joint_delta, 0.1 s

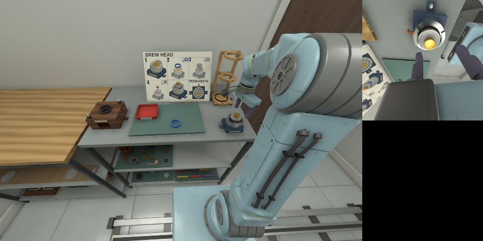R joints 3 9 -14 107 -18 76 32, 455 -111 136, 0 0 -100, -95 -32 0, 61. Torso joints 349. Base. Camera 19 181 516, 68 -3 -73, -4 -100 0

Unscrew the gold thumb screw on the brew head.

R480509466507515482750474 B500500500
